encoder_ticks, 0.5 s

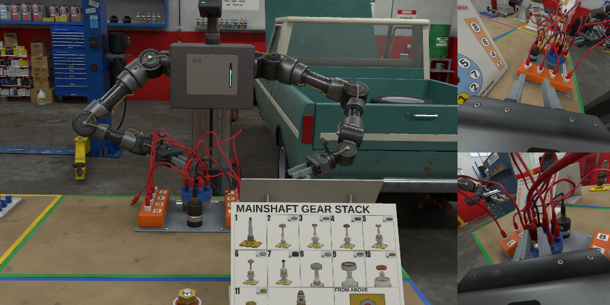R joints 32 48 -108 128 51 -14 -157, 383 -99 174, 70 70 -15, 71 -71 0, 15. L joints 62 61 -94 83 -14 49 -132, 527 291 184, 15 -94 -32, -99 -16 0, 34. Torso joints 922. Base. Camera 2130 -23 697, -96 5 -26, 4 100 2
2409,2591,820,3499,2624,1889,266,15,2754,2737,976,2996,1885,2607,543,34,922,0,0,2048

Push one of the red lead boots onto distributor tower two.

2432,2562,824,3472,2626,1860,286,0,2753,2735,976,2993,1885,2609,543,34,923,0,0,2048
